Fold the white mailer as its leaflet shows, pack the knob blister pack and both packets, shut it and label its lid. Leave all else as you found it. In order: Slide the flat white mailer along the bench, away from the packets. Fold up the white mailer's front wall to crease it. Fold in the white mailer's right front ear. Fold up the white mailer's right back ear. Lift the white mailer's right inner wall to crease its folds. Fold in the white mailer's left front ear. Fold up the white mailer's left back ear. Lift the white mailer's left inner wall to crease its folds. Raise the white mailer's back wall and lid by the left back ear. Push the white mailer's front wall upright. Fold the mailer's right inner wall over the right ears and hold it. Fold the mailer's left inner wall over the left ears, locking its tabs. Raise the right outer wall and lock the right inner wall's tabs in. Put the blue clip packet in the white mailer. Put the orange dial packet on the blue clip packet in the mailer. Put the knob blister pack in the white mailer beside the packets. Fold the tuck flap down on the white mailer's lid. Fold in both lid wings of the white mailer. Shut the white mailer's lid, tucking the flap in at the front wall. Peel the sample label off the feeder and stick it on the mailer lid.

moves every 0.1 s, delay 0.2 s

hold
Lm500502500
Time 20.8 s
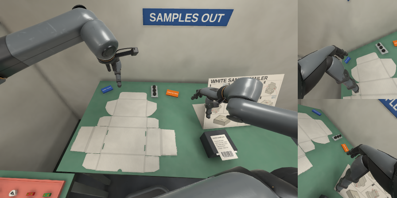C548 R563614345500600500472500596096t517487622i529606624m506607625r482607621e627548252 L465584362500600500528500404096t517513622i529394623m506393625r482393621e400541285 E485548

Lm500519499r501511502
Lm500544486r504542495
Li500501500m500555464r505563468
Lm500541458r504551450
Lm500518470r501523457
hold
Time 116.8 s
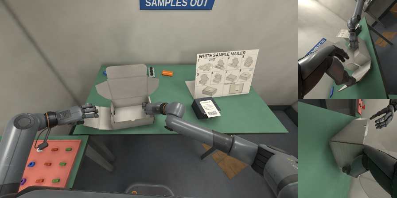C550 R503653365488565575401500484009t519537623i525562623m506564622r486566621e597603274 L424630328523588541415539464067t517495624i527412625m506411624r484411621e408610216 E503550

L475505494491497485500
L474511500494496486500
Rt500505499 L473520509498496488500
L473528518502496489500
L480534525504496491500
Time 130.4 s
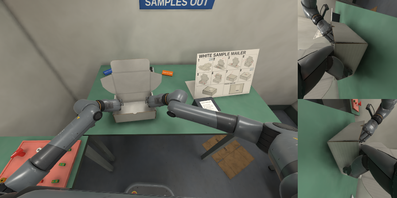C550 R507651371491577563401500486008t517536623i525561625m506561624r486559621e598589285 L450651362491577564401500486008t517468624i524444626m506444625r487443621e400609246 E503550

Rt500498500i500502500m500503500r500503500 Lt500503500i500497500m500497500r500496500
R501501498t500489500i501509500m500508500r499510500 Lt500508500i501487499m500491500r499490500
Rt500481500i502516500m500513501r499511500 Lt500513500i502481498m500486500r499490500
Rt500474499i502522499m500517501r499516500 Lt500516500i502480499m500484500r499488500
Rt500476499i502525498m500518501r499514501 Lt500518500i502484500m500482500r499485500
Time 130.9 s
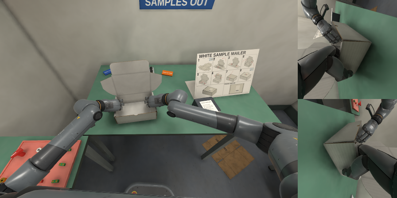C550 R507651371491577563401500486031t517524624i526573625m506570624r485569621e598589285 L450651362491577564401500486027t517476623i525431624m506433624r486434621e400609246 E503550

Rt500486500i502523497m500514500r499515500 Lt500518500i501485500m500482500r498481500
Rt500496500i502516497r499511500 Lt500518500i501485500m500482500r498482501
Ri501508499 Lt500517499i502484500m500482500r498480500
Ri499495502 Lt500514498m500484500r498483499
Ri499487503 Lt500507499i501494500
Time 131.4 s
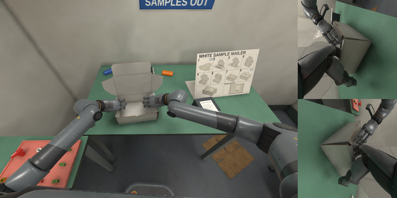C550 R507651371491577563401500486077t517503623i529604621m506590625r484589621e598589285 L450651362491577564401500486083t517504624i528404625m506405625r483407622e399609246 E503550

Ri499487502 Li500496500
Ri499490502 Li500497500r500498500
Ri499493501
hold
Ri500496500
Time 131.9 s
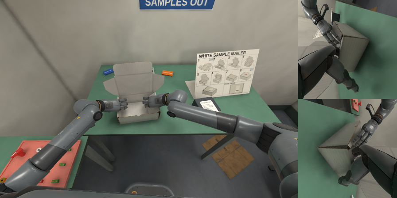C550 R507651371491577563401500486070t517504623i528590625m506590625r484590621e598589285 L450651362491577564401500486096t516511622i529396624m506395625r482395621e400609246 E503550

hold
Rt500500501i500498500
hold
R500499499i500499500 L501499499
R500493496502500500500 L500494497502500500500e503502502
R500483492505500500500i500499500 L500484494504500500500e501501497
R500470488507501501500 L497472489506500500500e496498492
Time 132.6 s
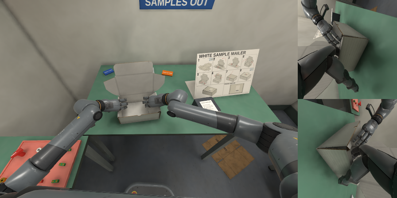C550 R507650370491576564401500486070t517503624i527589625m506590625r484590621e598589285 L450650362491576564401500486096t516511622i529397625m506395625r482395621e400609245 E503550

R500456486509501502500 L492460486507499500500
R501445489507501501500t500499500r500499500 L481455487502495498500
R501439497t500504500i500496500m500499500r501494500 L468456490493491495500
R502436504t500508500i500495500m500498499 L456462497488489494500e484483507
R503437505498501501500t500509500 L448470505489491494500e485483512
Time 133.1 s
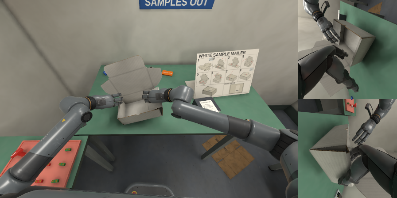C550 R507624367491568573401500487072t517501624i527590625m506590625r484588621e605586281 L442629357489574566402504479096t516511622i529397625m506395624r482395621e393604239 E503550

R503435505498501501500i499494501m500498500 L446474511491493495500
R503436504497501500500i500499500r499506500 L450478515492494496500
R505436506497501500500t500495500i500505500m500502501 L459479524492493495500
R506441510496501501500 L473480534491493495500
R513454521492502502500m500502500 L489481545490492495500
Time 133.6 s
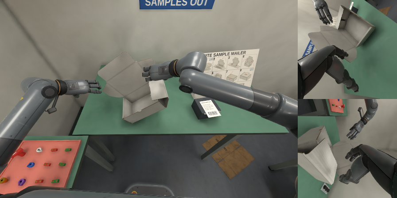C550 R509590370491571570401499489062t517509624i527587625m506588625r484589621e609565288 L416616364489586550407508465096t516511622i529397625m506395624r482395621e386595246 E503550

R522472536486504503500 L503482553489491495500
R527480545483505503500 L512483558489491495500
R527473545483505503500 L516482561489491494500
R519475531487504503500 L514487546492493496500
R508487512 L508493520497496498500
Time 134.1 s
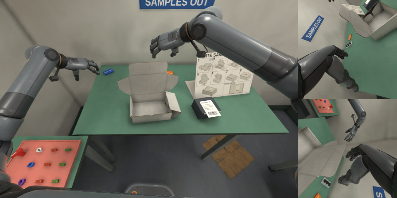C550 R520571388492585552400493497069t517504624i527590625m506590625r484590621e600553297 L416606392492595529415509448096t516511622i529397625m506395624r482395621e393584280 E503550

R502497499499501500500 L503499501500499500500
R500499495
hold
hold
hold
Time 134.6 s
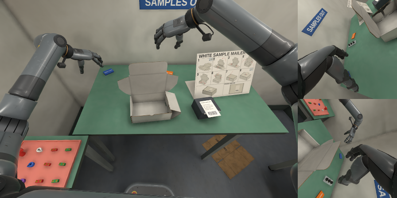C550 R522568392492588547400492499069t517504624i527590625m506590625r484590621e598551300 L418604397493596526417509445096t516511622i529397625m506395624r482395621e397582287 E503550

R502502500 L501501500
R501501498
hold
hold
hold
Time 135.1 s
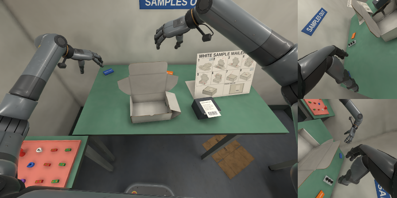C550 R522568392492588547400492499069t517504624i527590625m506590625r484590621e597551299 L418605398493596526417508445096t516511622i529397625m506395624r482395621e397582287 E503550

hold
B505500500
B515500502
B526500503
B536500504
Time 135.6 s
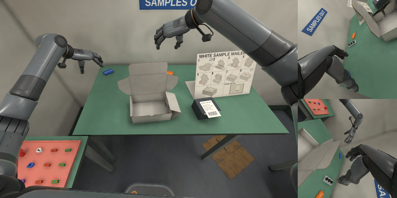C550 R522568392492588547400492499069t517504624i527590625m506590625r484590621e598551301 L418604398493596527417509445096t516511622i529397625m506395624r482395621e397582288 E503550

B544500505
B551500505
B556500506
B559500507
B559500509
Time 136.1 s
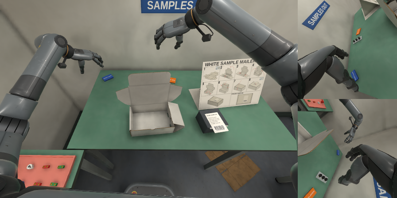C550 R522568392492588547400492499069t517504624i527590625m506590625r484590621e597551299 L418605398493596526417509445096t516511622i529397625m506395624r482395621e397582287 E503550

B559501508
B557501508
B552500506
B545500504
B536500504
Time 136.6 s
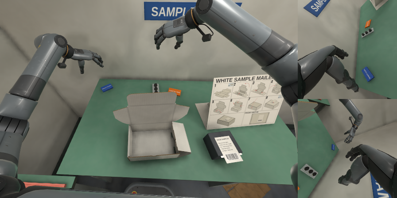C550 R522569392492588547400492499069t517504624i527590625m506590625r484590621e598551299 L418605398493596526417508445096t516511622i529397625m506395624r482395621e397582286 E503550

B526500504
R500502503 B517500502
L500501501
hold
hold
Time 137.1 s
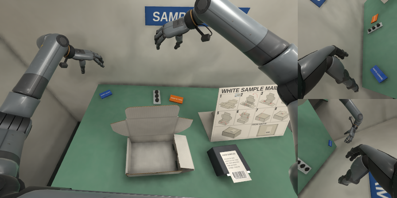C550 R522569394492588546400492499069t517504624i527590625m506590625r484590621e596551302 L418606400493596526417508445096t516511622i529397625m506395624r482395621e398581290 E503550

hold
hold
hold
hold
hold
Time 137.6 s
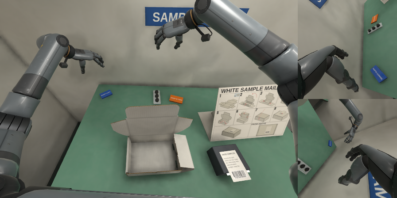C550 R522568394492588547400492499069t517504624i527590625m506590625r484590621e596551303 L418605400493596526417509445096t516511622i529397625m506395624r482395621e398581291 E503550

hold
hold
R499526500 L499521498
R499551499 L497543496
R498562497 L497553495
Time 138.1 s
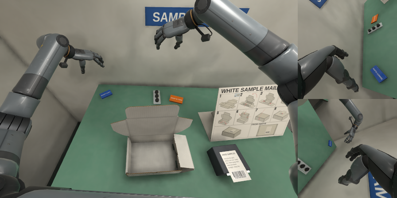C550 R522572394492588547400491499069t517504624i528590625m506590625r484590621e596553303 L417608400493596526417509445096t516511622i529397625m506395624r482395621e398583291 E503550

R498560497e504524493 L497550495
R499560496e502523494 L497549494500499500500
R499560496e500524494 L497547494
R498559497 L498529497
R498560497 L499510499
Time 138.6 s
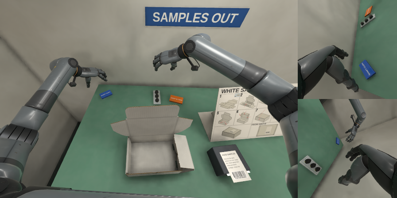C550 R521605393492588547400491499069t517504624i528590625m506590625r484590621e598567300 L416635397493596526417509445096t516511622i529397625m506395624r482395621e401592286 E503550

R499560497
R499554497
R499534497500499500500
R499511499
hold
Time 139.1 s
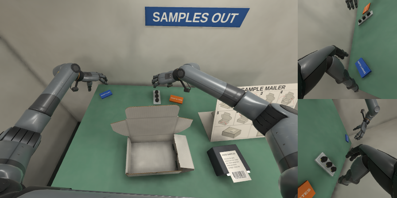C550 R520633391492588546400491499069t517504624i528590625m506590625r484590621e594579297 L415637397492596526417509445096t516511622i529397625m506395624r482395621e401593285 E503550

hold
hold
R501500500
L500499500
L499497500
hold
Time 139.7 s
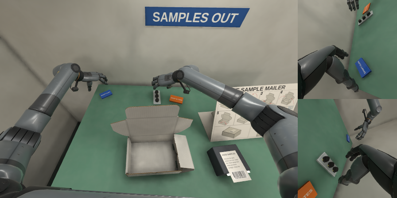C550 R520633392492588547400491498069t517504624i528590625m506590625r484590621e594580297 L416637397492596526417509445096t516511622i529397625m506395624r482395621e401593285 E503550

hold
hold
R502479489497499503500t500501500i500499500r500499500e512490497 L510478492502495496500t500496501i500505500m500506500r501506500
R504458478493497506500t500505500i500497500m500498500e522483492 L521455485503491491500t500490501i499510500m500511500r501511500
R506447472491496508500t500501500i500499500m500499500e522481491 L525445480504489489500t500489501i499510500m500512500r501512500
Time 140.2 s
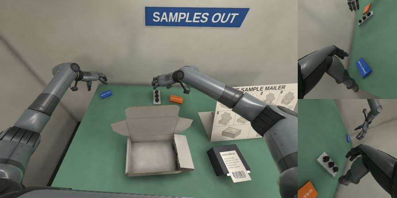C550 R521631389490589545401490498069t517504624i527590625m506590625r484590621e596578296 L417633395494596527419511442096t517510623i529399625m506396624r482397621e400593282 E503550

R506449472490496509500t500504500i500498500m500498500 L525446479504489490500t500488500i499506498m500512500r501512500
R506449474490496509500t500498500i500501500m500500499 L526447481504489490500t500489500i499507499m500512500r501512500
R505451475490496508500m500501500 L526450483503489489500t500489500i499510500m500512500r501512500
R505451475490496508500i500501500m500501500 L525449483503489489500t500499500i500501500m500501500r500505500
R505450473490496508500e513484492 L525448482503489489500t500495500i500502500m500501500r500503500
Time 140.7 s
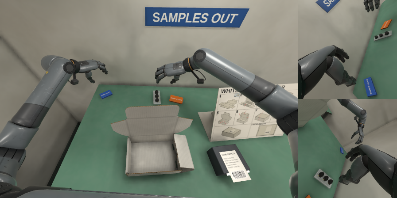C550 R523604375474592529403475494066t517506624i527589625m506589624r484589621e606570291 L432605386506594534436530429060t517492624i527414625m506416625r484417621e394596272 E503550

R505450473490496508500e512484492 L526448481504490489500t500499500i500502500m500503500r500502500
R505449473490496508500e510485493 L527448482504490489500t500496500i500505500m500505500r500503500
R505450474490496508500e509488492 L526448482504489489500t500496500i500505500m500504500
R506450474490496508500e507488494 L524452484503490490500t500496500i500504500
R506450474490496509500e507489493 L515470490502494494500i500502500
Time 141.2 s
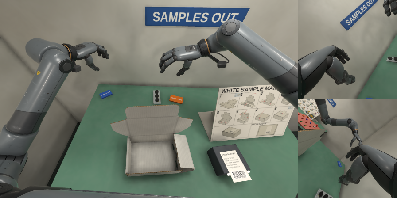C550 R525579362461591512408462493067t517505624i527589625m506589625r484589621e612563288 L445578377516589543457545422053t517489624i527418625m506420625r485421621e395598271 E503550

R504453475490496508500e506490494 L506490496t500499500i500501500
R502472485 Lt500498500i500502500m500501500
R500490495498499502500 L499501501t500499500i500501500
hold
hold
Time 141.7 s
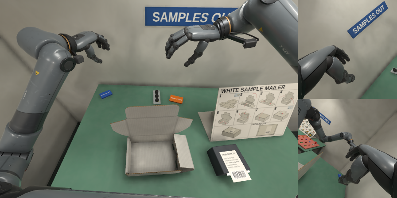C550 R527558350451587498413451495067t517505624i527589625m506589625r484589621e615557285 L450568374519587546467550420046t517485624i526422625m506422625r485421621e398598275 E503550

hold
hold
R499499499
R498498499
R499498500
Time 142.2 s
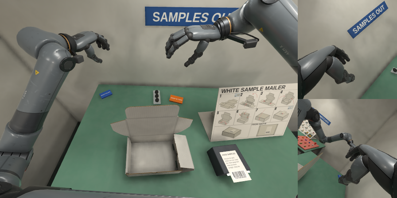C550 R527558350450587497414450495067t517505624i527589625m506589625r484589621e615558285 L450568374519587546466550420046t517485624i526422625m506422625r485421621e398598275 E503550

hold
hold
hold
B497500500
B488500500
B474500500
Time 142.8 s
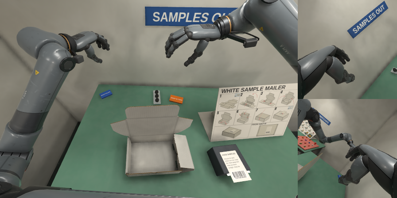C550 R527558350450587497414450495067t517505624i527589625m506589625r484589621e615557284 L450568374519587546466550420046t517485624i526422625m506422625r485421621e398598274 E503550

R500498495500500500500 B461500500
B451500500
B444500500
R499499498 B438500500
B437500499
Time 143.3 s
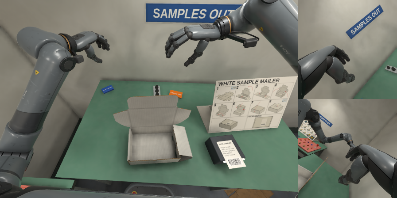C550 R527558350450587497414450495067t517505624i527589625m506589625r484589621e615558280 L450568374519587546466550420046t517485624i526422625m506422625r485421621e398598270 E503550

B439500500
B445500500
B452500501
B462500501
B475500501
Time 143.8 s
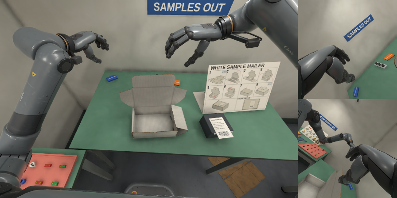C550 R527557348450587498413450495067t517505624i527589625m506589625r484589621e616557280 L450567372519586547466551421046t517485624i526422625m506422625r485421621e397598270 E503550

B489500500
hold
hold
hold
hold
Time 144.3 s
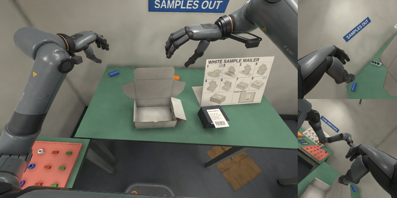C550 R527558348450587497414450495067t517505624i527589625m506589625r484589621e615557281 L450568371519587546466550420046t517485624i526422625m506422625r485421621e397598271 E503550

hold
hold
hold
hold
hold
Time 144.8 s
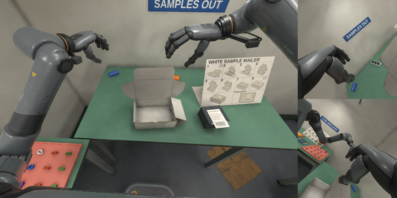C550 R527558347450587497413450495067t517505624i527589625m506589625r484589621e616557281 L450568371519587546466550420046t517485624i526422625m506422625r485421621e397598271 E503550

R500525497 L490513479502504505500
R501551496 L484526462505509510500
R502562496e500523494 L497536463506513514500
R502560497 L515541475507514516500
R503562499 L527547484508515518500
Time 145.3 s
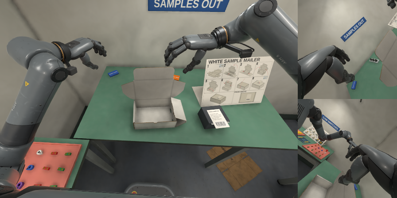C550 R527569347450587497414450495067t517505624i527589625m506589625r484589621e616562278 L447573364516586548458550424046t517485624i526422625m506422625r485421621e394601260 E503550

R503562499 L533549487508516518500
R502560498e493523499 L534548488507517518500
R501560497 L532548487507517518500
R501560497 L529548488508516518500
R502557497 L529549489508516518500
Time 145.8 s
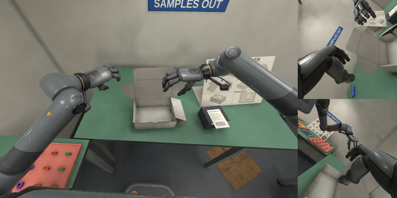C550 R528604347450586497414450495067t517505624i527589625m506589625r484589621e615576274 L461600354502581558421537451046t517485624i526422625m506422625r485421621e393603246 E503550

R502535498 L529548491508516518500
L528547492508516518500
L527548490507517518500e509506514
R500499498 L525544491507515516500e510507515
L516529494504510510500e507504512
